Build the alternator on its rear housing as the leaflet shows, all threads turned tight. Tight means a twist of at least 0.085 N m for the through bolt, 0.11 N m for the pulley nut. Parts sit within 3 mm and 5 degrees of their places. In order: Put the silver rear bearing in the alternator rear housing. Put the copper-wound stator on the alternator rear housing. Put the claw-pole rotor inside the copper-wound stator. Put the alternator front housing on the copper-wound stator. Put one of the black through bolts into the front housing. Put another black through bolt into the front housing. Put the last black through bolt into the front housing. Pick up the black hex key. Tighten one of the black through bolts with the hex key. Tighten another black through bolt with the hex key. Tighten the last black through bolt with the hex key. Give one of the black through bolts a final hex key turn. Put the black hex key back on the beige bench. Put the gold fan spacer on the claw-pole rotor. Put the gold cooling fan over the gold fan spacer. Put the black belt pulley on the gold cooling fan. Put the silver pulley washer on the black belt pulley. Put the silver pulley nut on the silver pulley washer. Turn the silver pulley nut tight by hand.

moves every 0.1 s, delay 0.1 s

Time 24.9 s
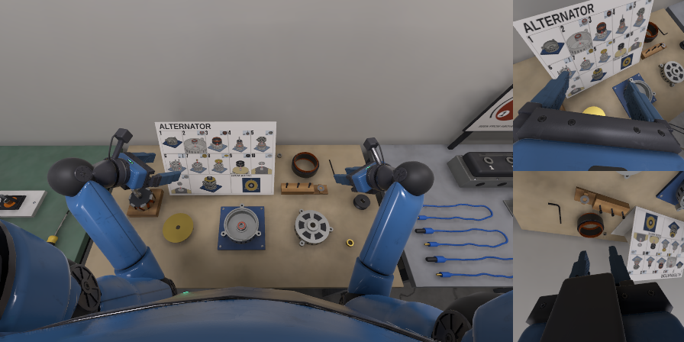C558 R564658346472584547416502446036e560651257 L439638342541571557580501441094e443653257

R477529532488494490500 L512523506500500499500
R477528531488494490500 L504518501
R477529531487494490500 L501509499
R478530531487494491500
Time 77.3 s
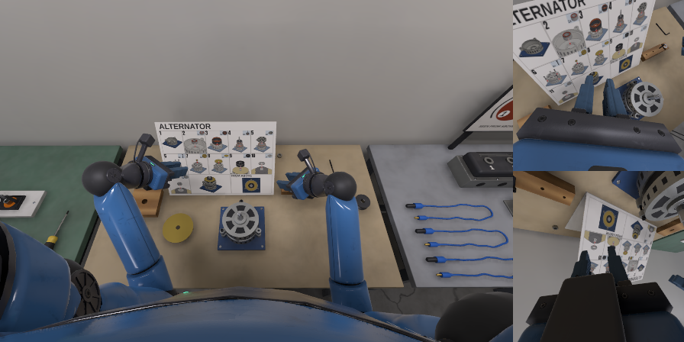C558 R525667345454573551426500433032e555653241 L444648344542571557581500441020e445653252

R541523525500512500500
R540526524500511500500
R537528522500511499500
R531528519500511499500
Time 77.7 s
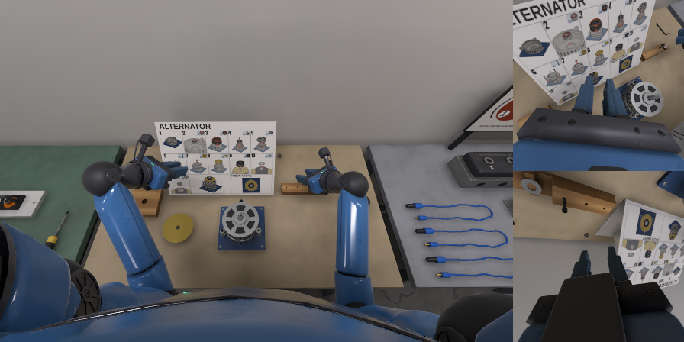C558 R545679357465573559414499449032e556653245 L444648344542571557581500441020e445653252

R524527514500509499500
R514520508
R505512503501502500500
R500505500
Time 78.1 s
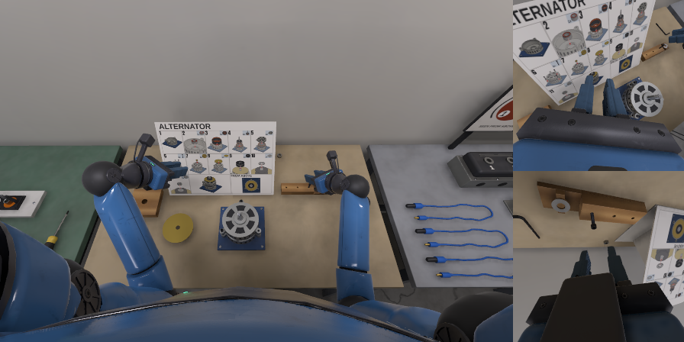C558 R552687362470573561410500456032e556653247 L444648344542571557581500441020e445653252

R499502499
hold
hold
R500506500
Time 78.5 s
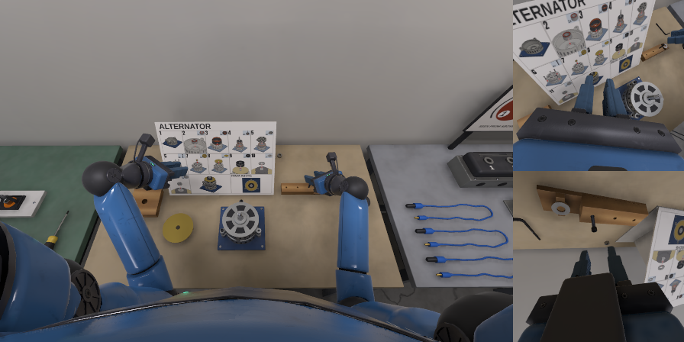C558 R551688362470573562410500456032e556653247 L444648344542571557581500441020e445653252

R500512500499499499500
R500514499
R501513500
R501513499
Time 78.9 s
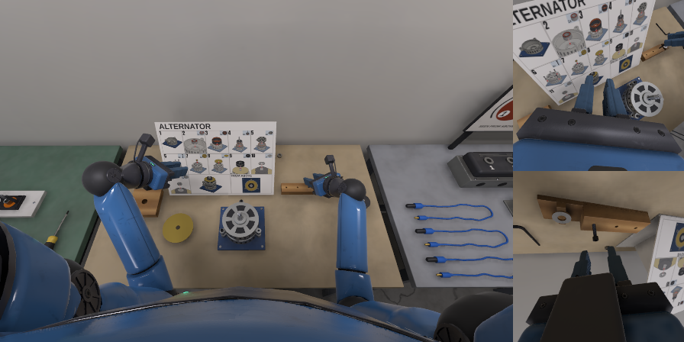C558 R551693361470573561410500456032e556653247 L444648344542571557581500441020e445653252

R500512500
R500508500
hold
hold
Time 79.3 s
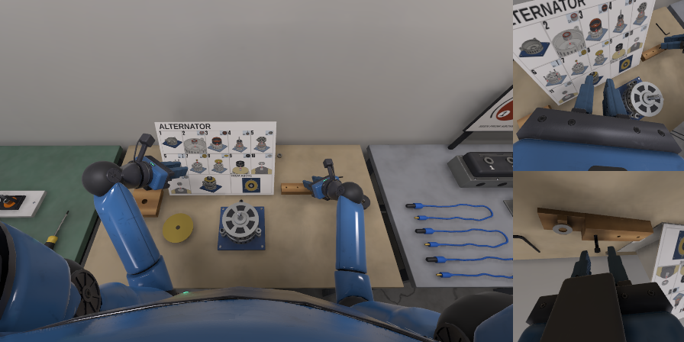C558 R552698361470573561410500456032e556653247 L444648344542571557581500441020e445653252

R500499499500500500468
hold
hold
R500500500
hold
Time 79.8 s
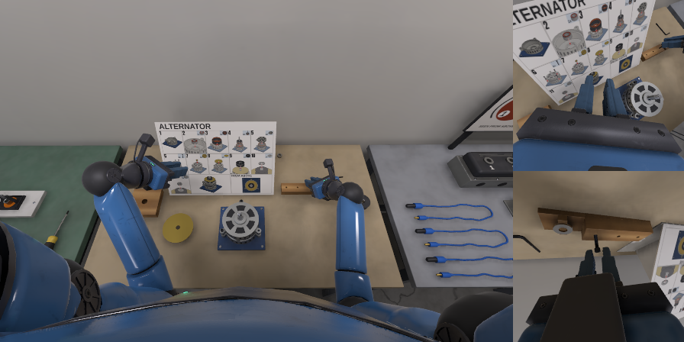C558 R552698361470573561410500456010e556653247 L444648344542571557581500441020e445653252

hold
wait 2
R500488500
R498476499
R490470491500497500500
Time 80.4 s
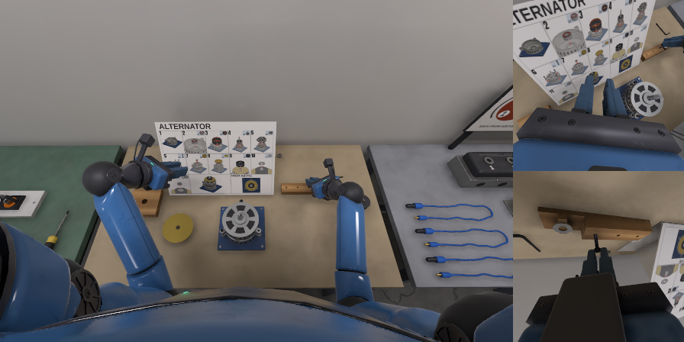C558 R552696361470573561410500456009e556653247 L444648344542571557581500441020e445653252

R481468482500494500500
R473471474500491500500
R467477469500489501500
R464482466500489501500
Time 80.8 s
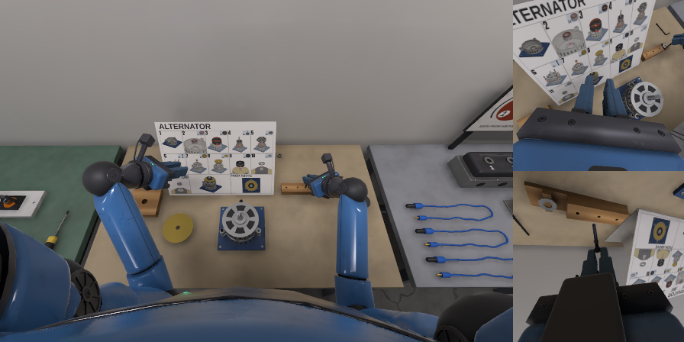C558 R542681352464574558415501447009e555653239 L444648344542571557581500441020e445653252

R463484465499490500500
R463485464499489500500
R463486464500489501500
R463487464500489501500
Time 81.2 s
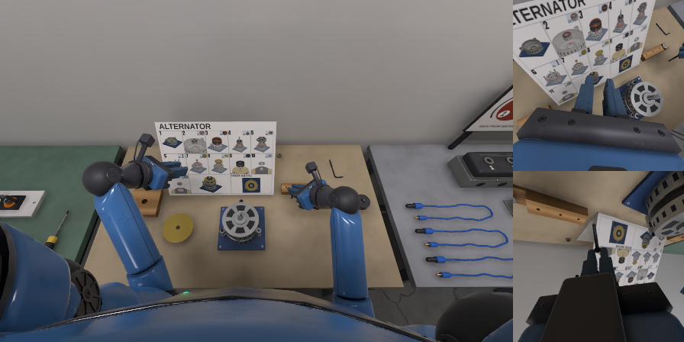C558 R528675339457574552424501436009e555653231 L444648344542571557581500441020e445653252

R463489464500489501500
R462491464500489501500
R463494464500489500500
R468501468500490500500
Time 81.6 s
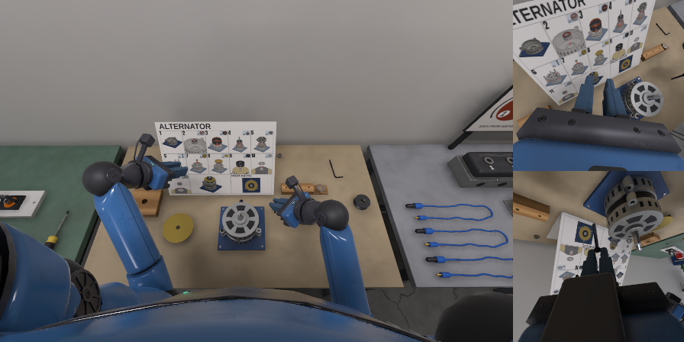C558 R512669323449573544435500424009e559652223 L444648344542571557581500441020e445653252

R474507474499492501500
R485509485499495501500
R495509495
R499506499
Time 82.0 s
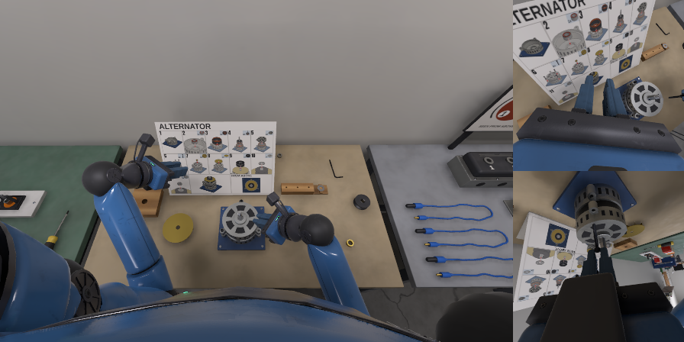C558 R500672311444574538444500417009e564650218 L444648344542571557581500441020e445653252

hold
hold
R500504500
R499507501501500500500
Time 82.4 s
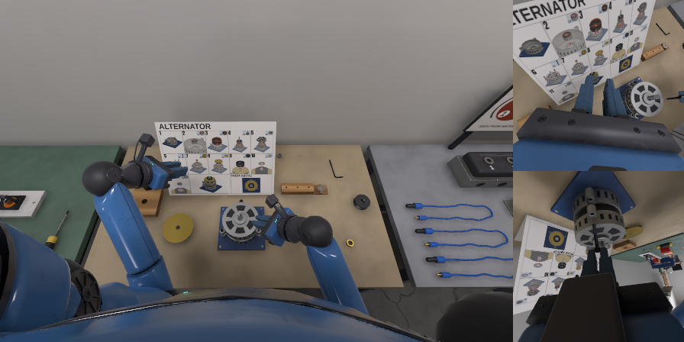C558 R500673311444573538444500417009e564650218 L444648344542571557581500441020e445653252

R499507501
R500507500
R500510500
R500511500
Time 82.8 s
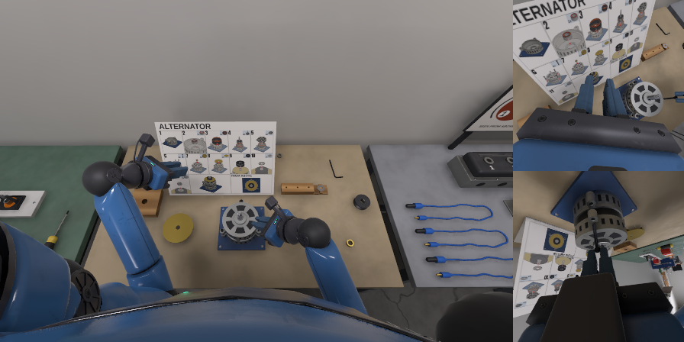C558 R500676311444573538444500417009e564650217 L444648344542571557581500441020e445653252

R500512500
R500512500
R501512499
R500512499
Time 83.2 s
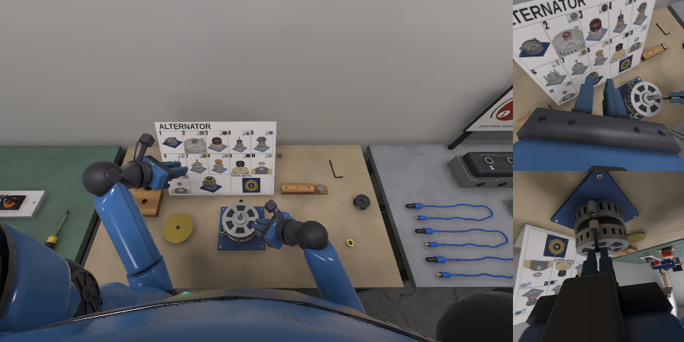C558 R500682312444573538444500417009e565650217 L444648344542571557581500441020e445653252

R500512500
R500510500
hold
R500501500
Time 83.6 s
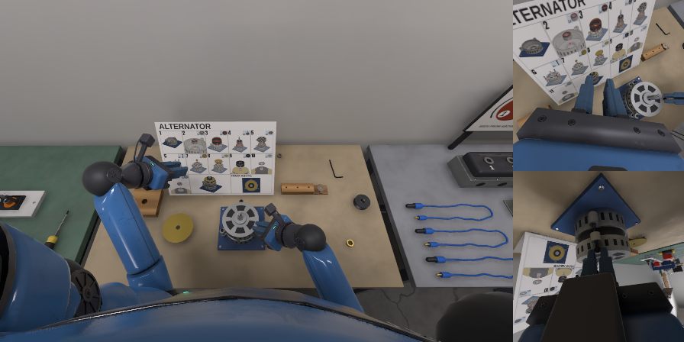C558 R500687312443573538444500417009e565650216 L444648344542571557581500441020e445653252

hold
hold
R500500500500500500511
hold
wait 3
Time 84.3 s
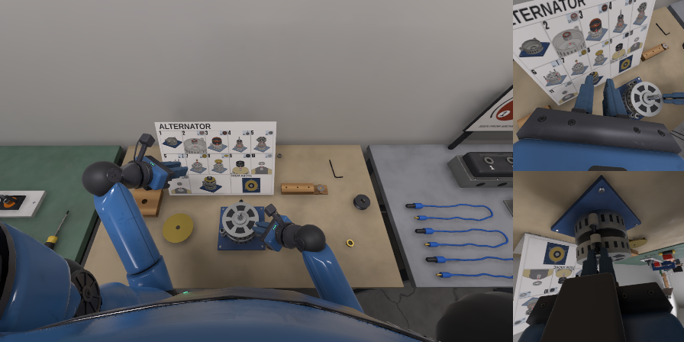C558 R500687312443573538444500417013e565650216 L444648344542571557581500441020e445653252

hold
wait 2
R504490503500501500500
R509482509499503500505
R519486521498506499500
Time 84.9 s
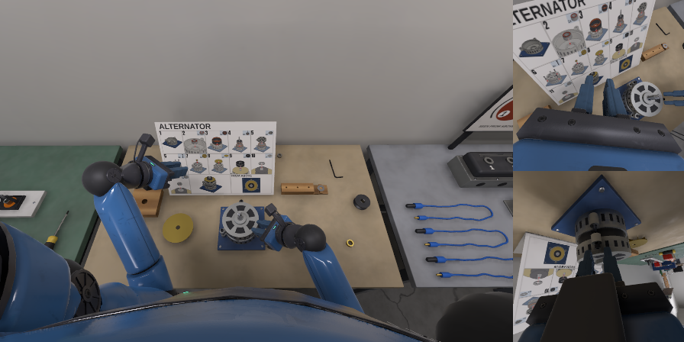C558 R501686312444573538444500417020e565650216 L444648344542571557581500441020e445653252

R530494532498509498500
R536499537498511498500
R537501538498512498500
R537503538497512498500
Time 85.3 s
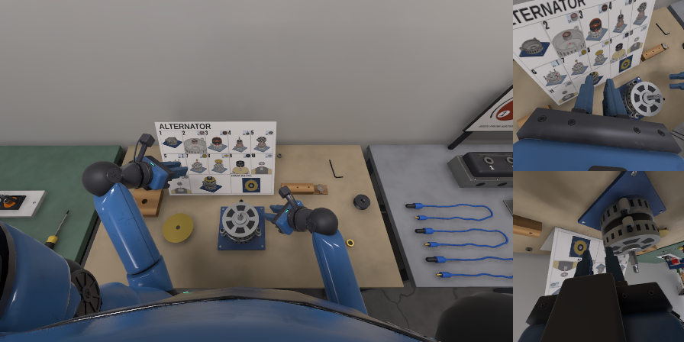C558 R515682327451576544432499426025e557652225 L444648344542571557581500441020e445653252

R537503538497511498500
R538504538498511498500
R538505537498511498500
R537506537497512498500
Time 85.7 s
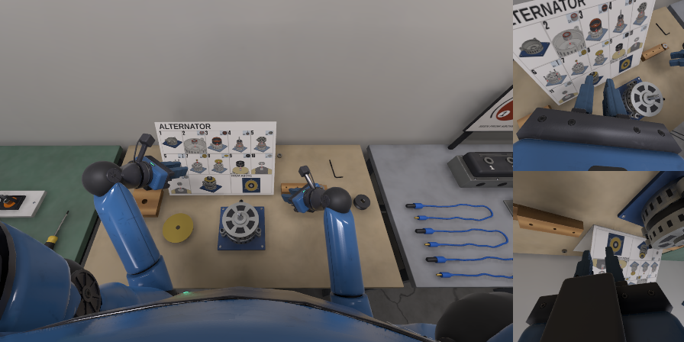C558 R532684344461579548421498439025e555653239 L444648344542571557581500441020e445653252

R537506537497512498500
R537506537498511498500
R537507537498511498500
R537508536498512498500
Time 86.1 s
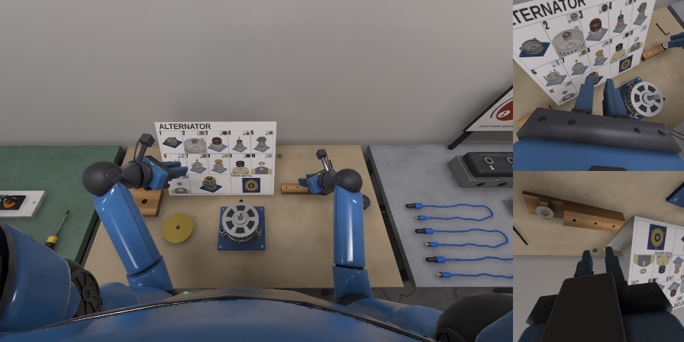C558 R546686358470581550412497452025e556652250 L444648344542571557581500441020e445653252

R536508536498512498500
R536509536498511498500
R537510536497511498500
R536512536497512498500
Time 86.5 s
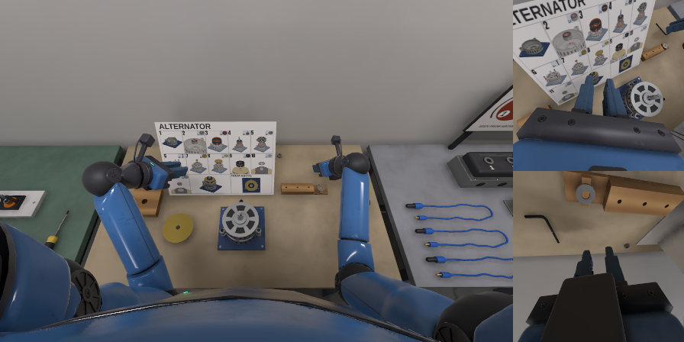C558 R563690375481584551405498468025e560649266 L444648344542571557581500441020e445653252

R535514535498511498500
R530516529498510498500
R524517522498509498500
R513514513
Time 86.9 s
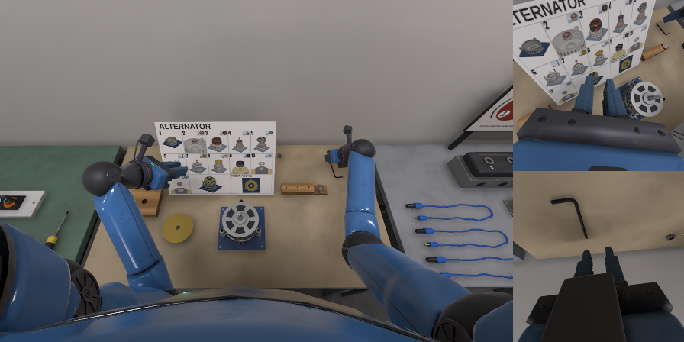C558 R578697390491586550401499484025e565642282 L444648344542571557581500441020e445653251

R503510504500502499500
R499505500
R499502499
hold
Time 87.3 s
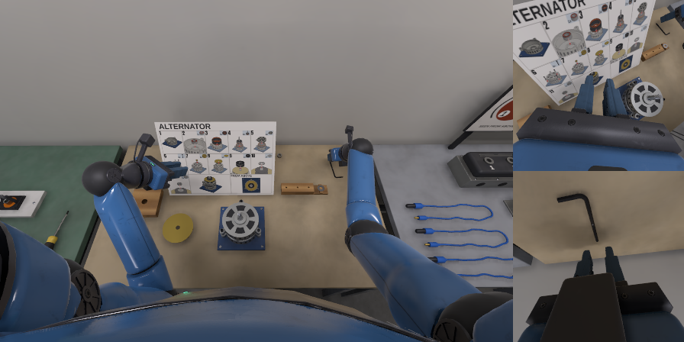C558 R581701393495587549401500489025e566639287 L444648344542571557581500441020e445653252

hold
hold
R500506500
R500511500501501500500
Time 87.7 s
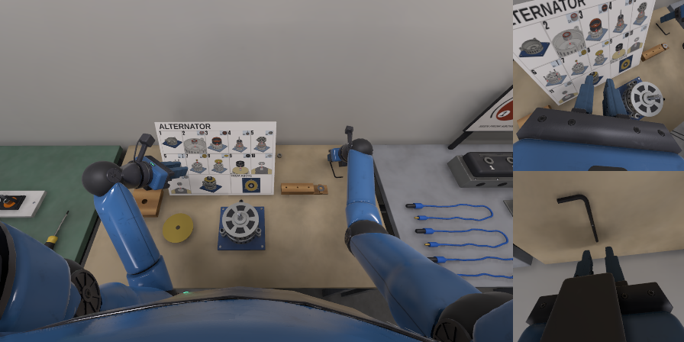C558 R581702393495587549401500489025e566639287 L444648344542571557581500441020e445653252

R501513500501502501500
R501513500
R501513500
R500512500
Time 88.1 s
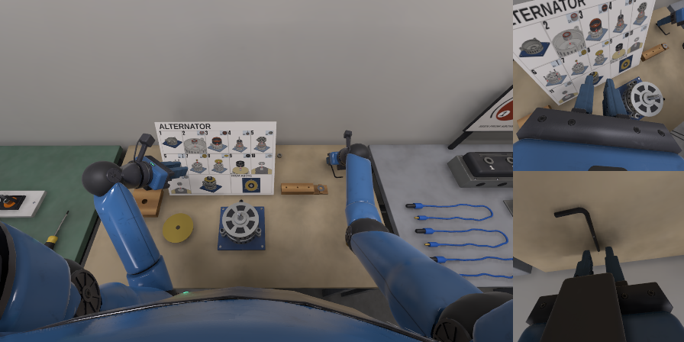C558 R582708393495586550400499491025e567638288 L444648344542571557581500441020e445653252

R500506500
hold
hold
R500500500500500500475
hold
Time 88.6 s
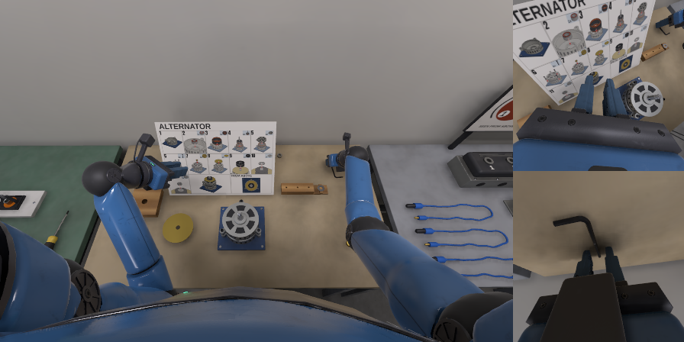C558 R582710393495586550400500491025e567637289 L444648344542571557581500441020e445653252

hold
hold
hold
R499500499
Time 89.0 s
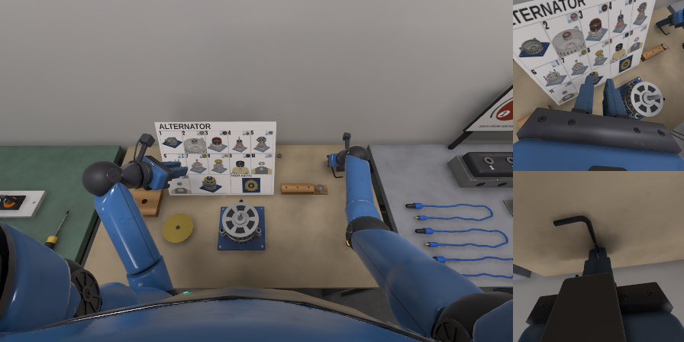C558 R582710393495586550400500491005e567637289 L444648344542571557581500441020e445653252

hold
hold
hold
R500498500 L500498500
R500491500e500491501 L500491500e500491500
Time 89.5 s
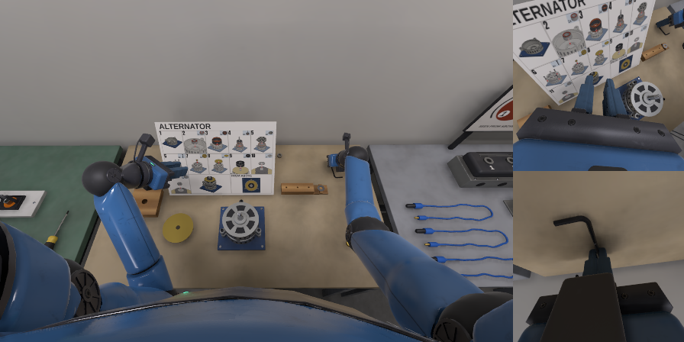C558 R582710393495586550400499491004e567638289 L444648344542571557581500441020e445653252

R501482500e500481501 L500483500e500482500
R501478500e500477501 L500479499e500478499
R500481499e500479501 L500481498e500480499
R500487500e500485501 L500487499e500486499
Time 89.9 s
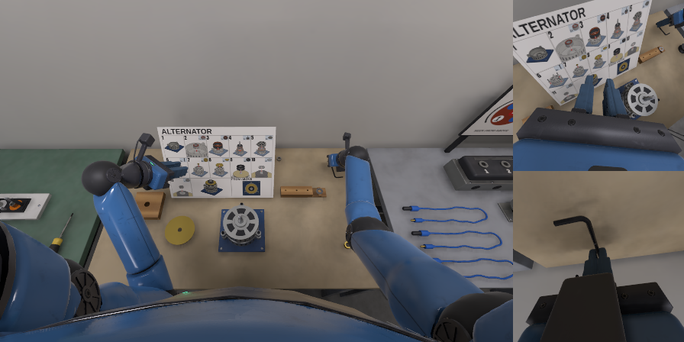C558 R582710393495586550400500491004e567639289 L444647344542571557581500441020e445654252

hold
hold
R499500500
hold
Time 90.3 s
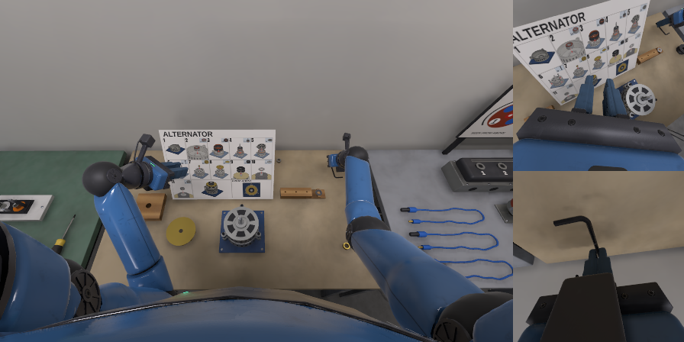C558 R582711393495586550400499491004e567637289 L444648344542571557581499441020e445653251

hold
B498500500
B491499500
B479498500
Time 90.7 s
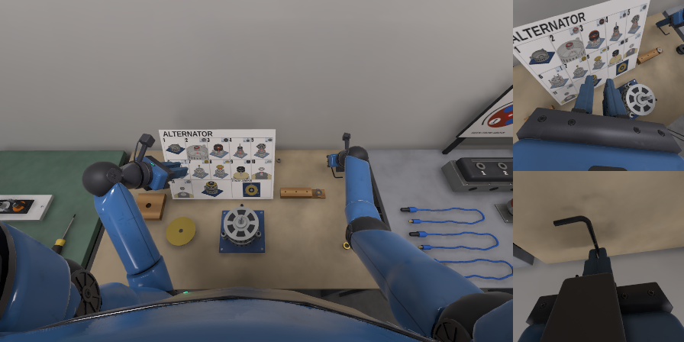C558 R582711393495587550400499491004e567637288 L444648343542571557581499441020e446653250

B465498500
B454497499
B446496499
B441495499
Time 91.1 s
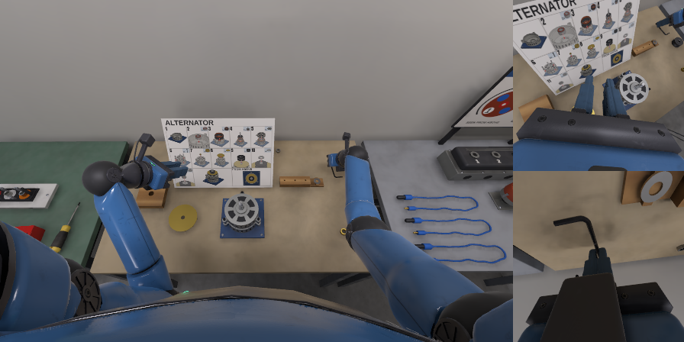C558 R582711393495587550400499491004e567637288 L444648344542571556580499441020e445653251

B440496499
B442496499
B448496500
B455496500
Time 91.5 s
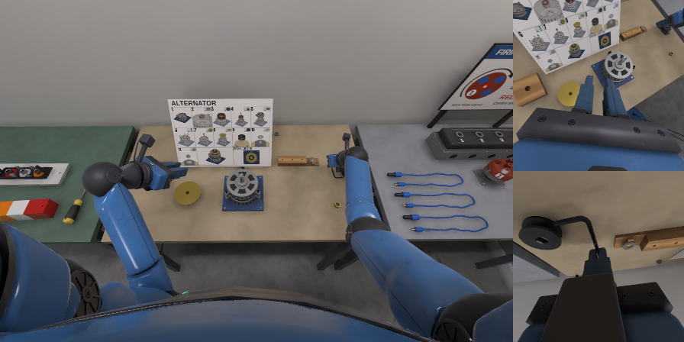C558 R582710394495586550400499491004e567638293 L444648344542571557581500441020e445653256

B465497500
B477499500
B490500500
hold
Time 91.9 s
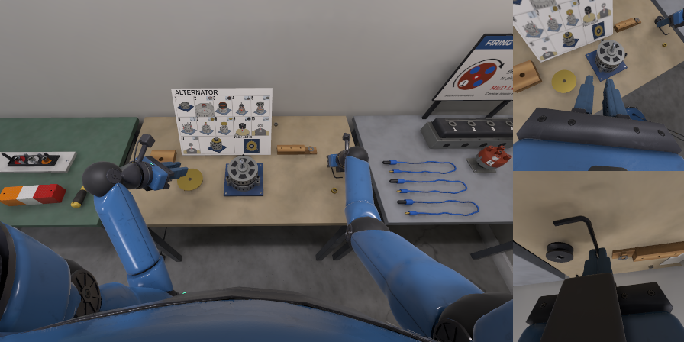C558 R581710394495586551400499491004e566638292 L444647345542570557581500441020e445653254

hold
hold
hold
hold
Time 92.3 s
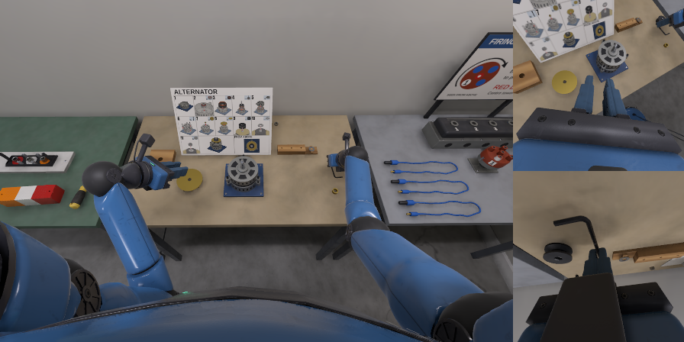C558 R582711392495587550400499491004e567637287 L444648343542571556581499441020e445653250

hold
hold
hold
hold
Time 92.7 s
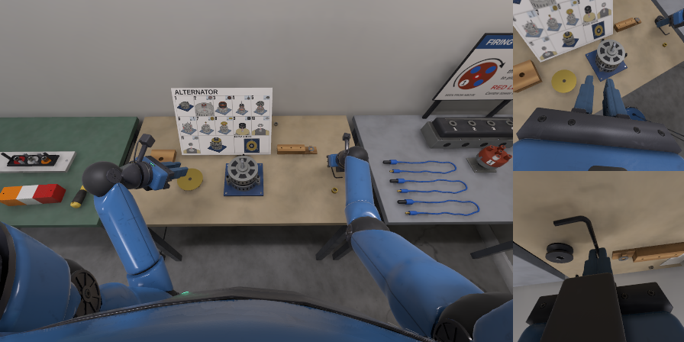C558 R582710394495586550400500491004e567638290 L444648344542571557581500441020e445653252

R500501501501482489500 L512499505499501500504
R500500500502463478500 L525497508498503500500
R500499499502457475500 L536495511497505500500
R500498499502457476500 L544494513497506499500
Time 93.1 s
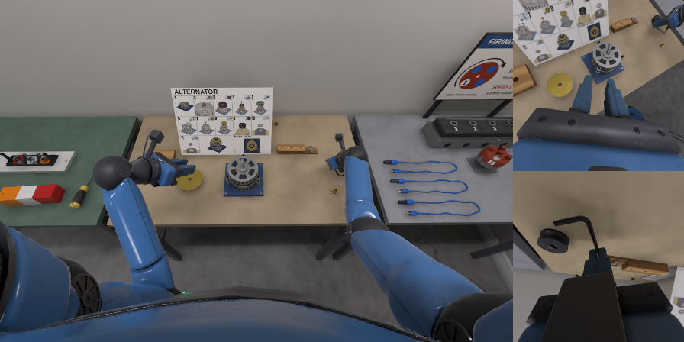C558 R582711393496586550412521457004e567638289 L451647346544572554579498438024e445653253

R500500500502457476500 L548494515497506499500
R501500500503457475500 L549495516496507499500
R500500500503457475500 L549495517496507499500
R500500500502457475500 L549494516496506500500
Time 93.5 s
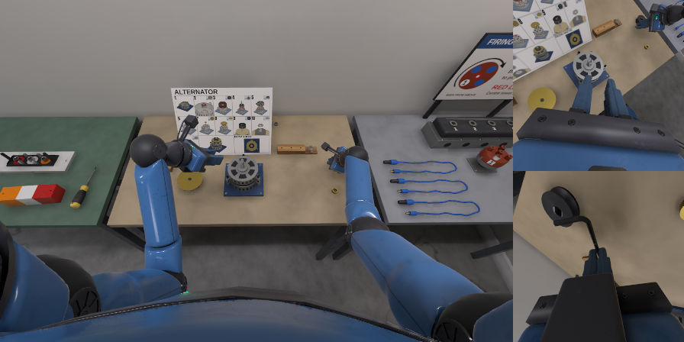C558 R582711393495586550470547417004e567637289 L472645353549574545572494431024e446652263

R500499500502456475500 L549494516496506500500
R500499499503456475500 L549494515497507499500
R500500499503457475500 L548494515497507499500
R500500500503457475500 L545494515497506499500
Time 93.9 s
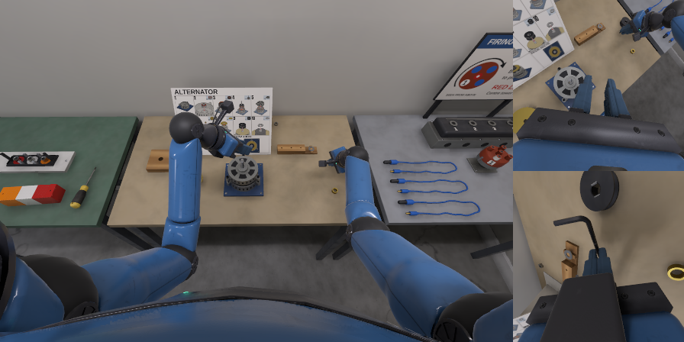C558 R582711393495586550553545428004e567638289 L497642362554577534564489424024e454647280

R500499501502457475500 L536495512497505499500
R500499500502457475500 L525496508498503499500
R499500499503457475500 L513498505499502499500
R498499499503460476500 L504499501
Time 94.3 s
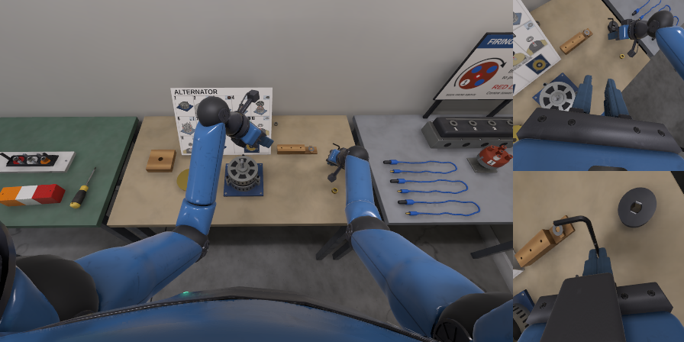C558 R581711393495586550597516483004e566637289 L509641366556577528559486421024e458643287

R493493497504473483500
R486486494505486491500 L500499499
R479480491507490493500
R473476490509488492500
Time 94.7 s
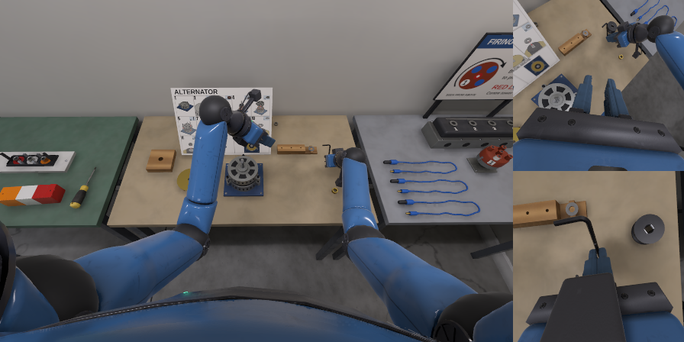C558 R576705391496583555599497513004e563643281 L510641366557577528559486421024e459643287

R469474489510487492500
R469473488510487492500
R469473488510487492500
R468472489510487492500
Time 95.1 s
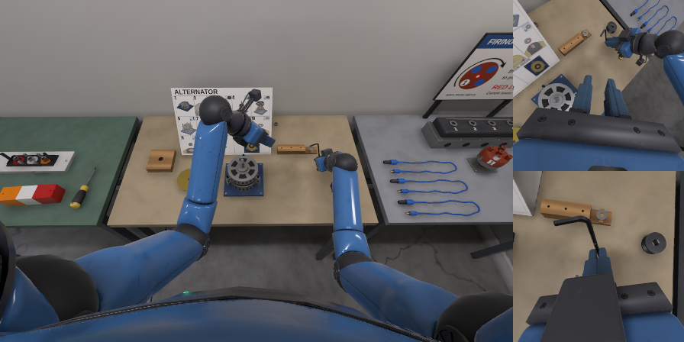C558 R564695386494576565594482529004e559648270 L510641366557577528559486421024e459643287

R468472489510487492500
R469473489510487492500
R469473488510487492500
R469473488510487492500
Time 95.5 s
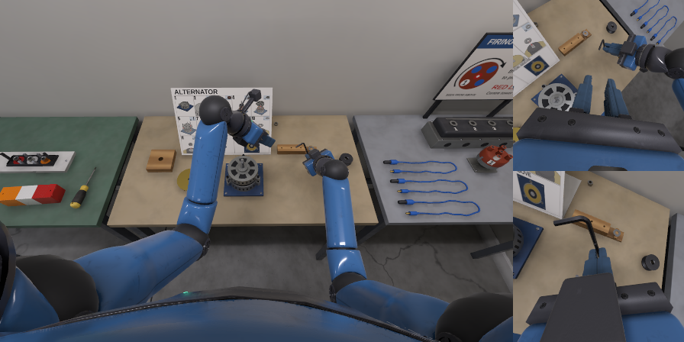C558 R550682381489566574583465543004e555651259 L510641366557577528559486421024e459643287

R468473488510487492500
R468473488510487492500
R470474489510488492500
R472476490509489493500
